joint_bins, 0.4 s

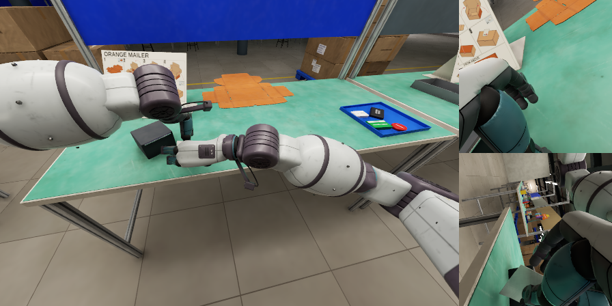R joints 82 46 -55 134 51 -34 -31, 617 63 86, 69 44 -58, -24 89 39, 33, tips 22 32 154, 30 85 155, 6 85 155. L joints 129 41 -91 121 55 -84 83, 708 48 70, 0 0 -100, -100 0 0, 80, tips 21 -8 153, 30 -108 155, 6 -108 154. Torso joints 275. Base. Head -11 45. Camera 259 -16 427, 70 -14 -70, -19 -98 0

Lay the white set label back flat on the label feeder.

128 128 128 128 128 128 128 33 128 132 128 128 123 128 128 123 128 128 128 128 128 128 128 128 172 128 128 128 128 128 128 128 128 128 128 128 128 128 128 128
